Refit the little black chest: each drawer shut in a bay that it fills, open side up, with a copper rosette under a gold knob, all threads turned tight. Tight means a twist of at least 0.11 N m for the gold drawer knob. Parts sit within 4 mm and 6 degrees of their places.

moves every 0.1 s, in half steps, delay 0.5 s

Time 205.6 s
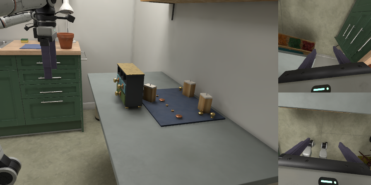C521 R418563451500600500522500403128e403506377 L337582648516596522420499559075e276538582

hold
hold
hold
L502500501
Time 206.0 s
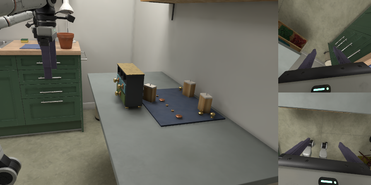C521 R418563451500600500522500403128e403506377 L330582655510597521407501538075e279537584

hold
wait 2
B502500498
B507500491
L502500501 B514500482
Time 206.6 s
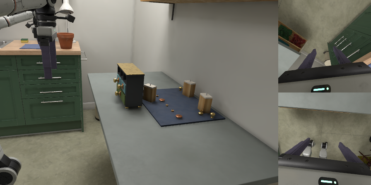C521 R418563451500600500522500403128e403506377 L330582655509597522408500538075e279537584

B522499472
R503502499 L506500500 B529499463
B536499455
B542498447
L502500501 B546497440
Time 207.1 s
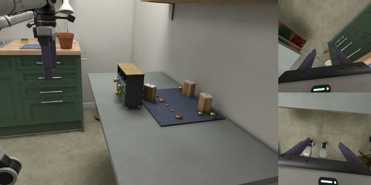C521 R420563449500600500521500402128e404506376 L335582655510597522408501540075e285537585

B550497434
R501500498 L503498499 B554497430
R501500498 B558496426
B560496423
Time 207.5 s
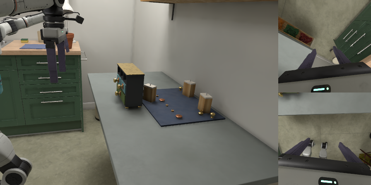C521 R433563437500600500508500400128e408506365 L375582652513597520414501551075e320537589

B561495422
B561495422
B560496423
B558496425
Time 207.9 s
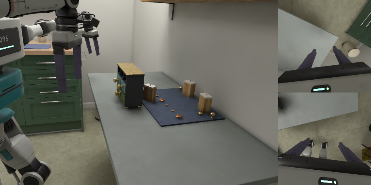C521 R451563415500600500487500401128e412506349 L439582637517597517426501568075e374537587

B555496428
B552496432
B548497438
B543498444
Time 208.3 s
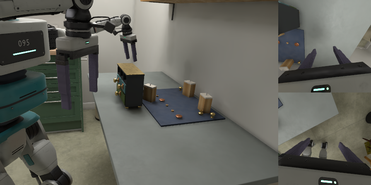C521 R465563384500600500464500407128e411506329 L508582602520597513445500584075e432537570

L497500501 B537499451
B531499460
L497498503 B525499469
R499498502 B518500477
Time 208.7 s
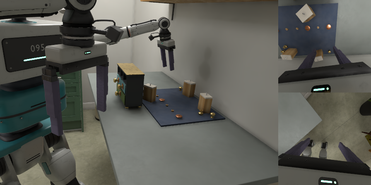C521 R471563354500600500444500417128e407506313 L561582558522597508465500594075e478537543

L499500504 B510500486
R501498504 L498500506
hold
hold
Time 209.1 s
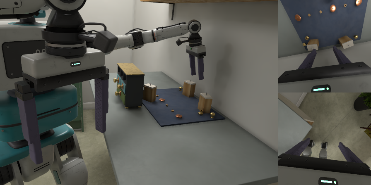C521 R472563333500600500432500426128e403506304 L591581521523597505479500598075e503537523

hold
R501502498
hold
hold
